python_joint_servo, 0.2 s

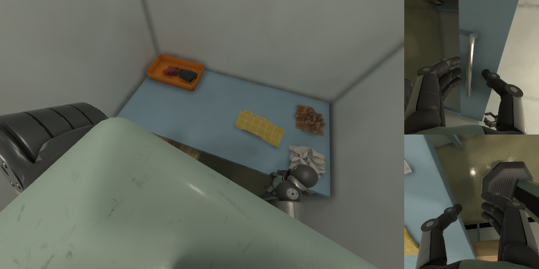R joints -11 11 -21 115 40 -101 161, 372 -196 847, 3 2 -100, -100 -5 -3, 36, tips 0 -28 145, 23 26 146, 0 26 146, -23 26 146. L joints -35 4 13 20 33 91 -137, -3 392 716, 96 17 -22, 22 3 98, 39, tips 0 29 145, 23 -28 147, 0 -28 147, -23 -28 147. Torso joints 870. Base. Head 31 63. Camera 105 34 1576, 39 24 -89, 52 -85 0
right.servo_j([-0.194, 0.197, -0.368, 2.007, 0.692, -1.760, 2.811])
right.gripper.move(0.036)
right.move_thumb(0.000, -0.028, 0.145)
right.move_index(0.023, 0.026, 0.146)
right.move_middle(0.000, 0.026, 0.146)
right.move_ring(-0.023, 0.026, 0.146)
left.servo_j([-0.605, 0.069, 0.224, 0.347, 0.579, 1.587, -2.384])
left.gripper.move(0.039)
left.move_thumb(0.000, 0.029, 0.145)
left.move_index(0.023, -0.028, 0.147)
left.move_middle(0.000, -0.028, 0.147)
left.move_ring(-0.023, -0.028, 0.147)
torso.move(0.870)
base.move(0.000, 0.000, 0.000)
head.move(0.549, 1.098)

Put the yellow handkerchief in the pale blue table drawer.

right.gripper.move(0.037)
right.move_index(0.023, 0.027, 0.146)
left.servo_j([-0.780, 0.073, 0.028, 0.595, 0.906, 1.343, -2.125])
left.gripper.move(0.040)
left.move_thumb(0.000, 0.030, 0.145)
left.move_index(0.023, -0.028, 0.146)
left.move_middle(0.000, -0.028, 0.146)
left.move_ring(-0.023, -0.029, 0.147)
